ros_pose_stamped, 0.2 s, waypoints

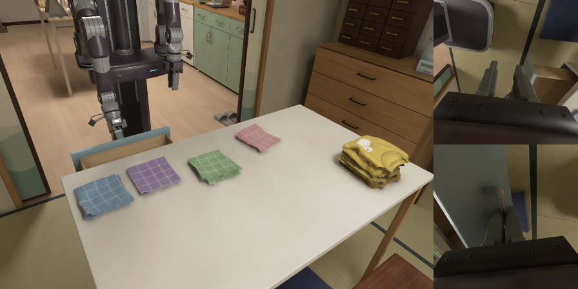R 407 -194 690, 59 0 -81, -81 -2 -59, 10. L 317 98 881, 3 -8 -100, 100 1 3, 31. Base. Camera 1500 -428 1420, -69 46 -56, 53 85 4
right_pose: {position: {x: 0.4071, y: -0.1940, z: 0.6898}, orientation: {x: -0.680, y: 0.664, z: -0.220, w: 0.217}}
right_gripper: {position: 0.0098}
left_pose: {position: {x: 0.3172, y: 0.0982, z: 0.8808}, orientation: {x: 0.704, y: 0.709, z: -0.020, w: 0.040}}
left_gripper: {position: 0.0306}
base: {forward: 0.0000, left: 0.0000, turn_left: 0.000}

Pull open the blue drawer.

right_pose: {position: {x: 0.3900, y: -0.1949, z: 0.6900}, orientation: {x: -0.677, y: 0.671, z: -0.214, w: 0.214}}
right_gripper: {position: 0.0054}
left_pose: {position: {x: 0.3168, y: 0.0982, z: 0.8808}, orientation: {x: 0.704, y: 0.709, z: -0.019, w: 0.041}}
base: {forward: 0.0002, left: 0.0000, turn_left: 0.000}
